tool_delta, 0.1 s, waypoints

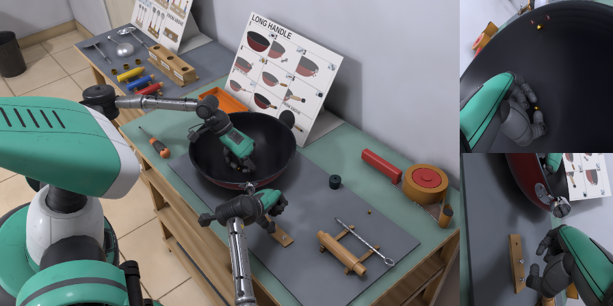R 45 901 704, 47 88 -2, 15 -6 99, 8, tips 18 31 106, 18 63 108, 6 43 74, -10 40 66, -22 39 59. L -43 944 934, 1 100 0, -83 1 55, 8, tips 18 -31 106, 18 -63 108, 6 -43 74, -10 -40 66, -22 -39 60. Base. Camera 952, -5 68 73, 100 8 0

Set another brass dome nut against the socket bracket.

R500500500t500500500i500500500m500500500r500499499l500500500 L501502500500500500493t500495500i500505500m500500500r500500499l500500500 B500500500
